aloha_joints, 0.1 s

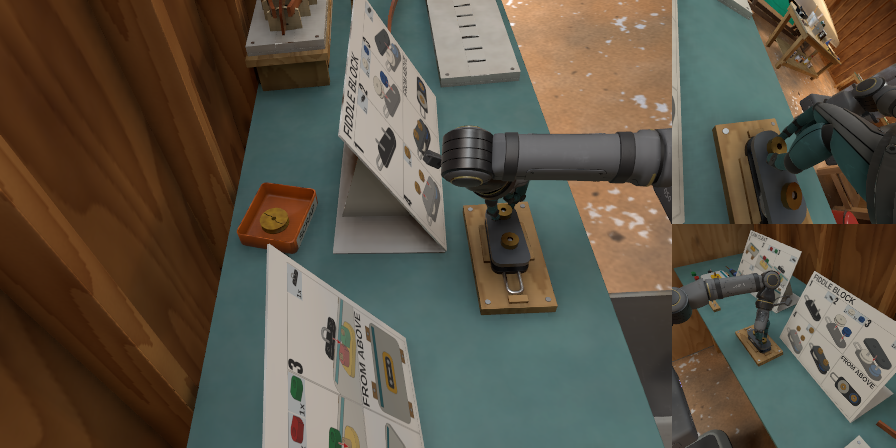R joints -43 68 -72 57 35 113 130, 494 50 64, 0 0 -100, -82 -57 0, 12, tips 12 21 104, 13 55 105, 6 38 53. Torso joints 462. Base. Camera 677 622 724, 10 -65 -76, -99 -2 -12
[-0.752, 1.195, -1.255, 0.995, 0.606, 1.976, 2.273, 0.16, 0.012, 0.021, 0.104, 0.013, 0.055, 0.105, 0.006, 0.038, 0.053, 0.462, 0.000, 0.000, 0.000]

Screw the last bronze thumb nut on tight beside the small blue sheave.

[-0.748, 1.195, -1.253, 0.990, 0.605, 1.982, 2.271, 0.14, 0.012, 0.020, 0.104, 0.012, 0.056, 0.105, 0.006, 0.037, 0.053, 0.462, 0.000, 0.000, 0.000]
